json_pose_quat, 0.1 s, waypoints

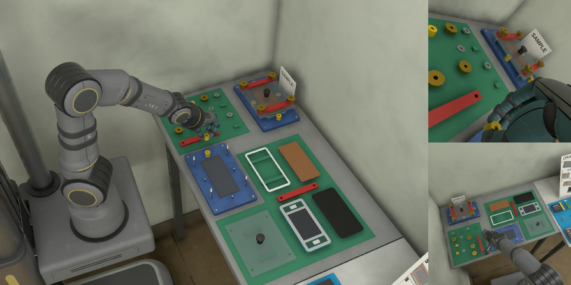R 402 149 868, 0 0 -100, 93 38 0, 8, tips 13 30 105, 18 50 105, 3 51 105. Base. Camera 89 -765 1923, 23 62 -75, 94 -35 0
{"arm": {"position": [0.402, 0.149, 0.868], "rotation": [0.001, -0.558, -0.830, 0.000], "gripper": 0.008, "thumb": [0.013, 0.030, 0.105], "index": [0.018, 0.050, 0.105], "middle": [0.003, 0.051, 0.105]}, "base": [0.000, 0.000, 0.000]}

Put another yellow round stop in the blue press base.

{"arm": {"position": [0.426, 0.093, 0.879], "rotation": [0.000, -0.567, -0.824, 0.000], "gripper": 0.000, "thumb": [0.013, 0.037, 0.102], "index": [0.018, 0.046, 0.104], "middle": [0.003, 0.048, 0.104]}}
